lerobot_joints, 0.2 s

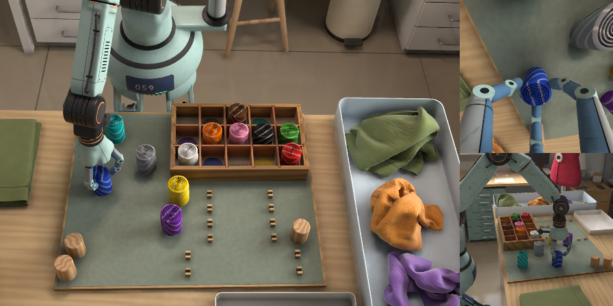R joints 15 24 104 4 43 -60, 452 -120 903, 0 0 -100, 73 68 1, 51, tips 0 -34 147, 28 16 147, -29 17 147. Torso joints 241. Base. Camera 1337 86 2206, -58 8 -81, 7 100 5
{"j1.pos": 14.5, "j2.pos": 23.6, "j3.pos": 103.8, "j4.pos": 3.8, "j5.pos": 43.4, "j6.pos": -60.1, "grip.pos": 36, "thumb_x.pos": 0.0, "thumb_y.pos": -34.4, "thumb_z.pos": 146.9, "index_x.pos": 27.8, "index_y.pos": 16.0, "index_z.pos": 146.8, "middle_x.pos": -29.3, "middle_y.pos": 16.9, "middle_z.pos": 146.7, "t1.pos": 241.4, "forward.pos": 0.0, "left.pos": 0.0, "turn_left.pos": 0.0}

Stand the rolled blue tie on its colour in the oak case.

{"j1.pos": 14.5, "j2.pos": 23.7, "j3.pos": 103.8, "j4.pos": 3.8, "j5.pos": 43.4, "j6.pos": -60.1, "grip.pos": 23, "thumb_x.pos": 0.0, "thumb_y.pos": -21.4, "thumb_z.pos": 142.9, "index_x.pos": 13.7, "index_y.pos": 8.0, "index_z.pos": 140.8, "middle_x.pos": -13.3, "middle_y.pos": 7.9, "middle_z.pos": 140.7, "t1.pos": 241.4, "forward.pos": -0.1, "left.pos": 0.0, "turn_left.pos": 0.0}
